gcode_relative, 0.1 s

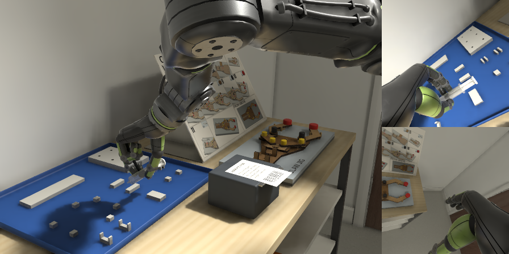R 380 -138 363, 0 0 -100, 100 0 0, 96, tips 15 -12 123, 21 106 124, 4 106 125, -13 107 122, -28 104 102. L 306 540 84, 6 4 -100, -75 -66 -7, 12, tips 15 -33 124, 23 -60 125, 6 -60 125, -10 -42 56, -22 -42 51. Base. Camera -465 675 450, 90 -28 -33, -29 -96 0

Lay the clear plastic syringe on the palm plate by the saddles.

T2 G91 G1 X17.1 Y-15.0 Z0.2 A0.0 B0.0 C0.0 S0.0
